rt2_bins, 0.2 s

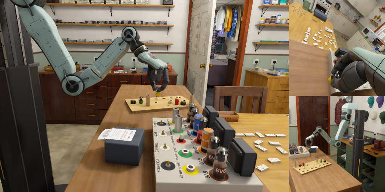R 582 203 174, 4 0 -100, 99 -12 4, 10, tips 20 42 148, 31 72 150, 8 72 149, -13 52 67. Base. Camera 863 -609 388, -38 88 -29, 92 40 1

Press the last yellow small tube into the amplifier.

0 147 97 128 128 127 122 255 128 128 128 128 128 128 128 128 128 128 128 128 128 128 128
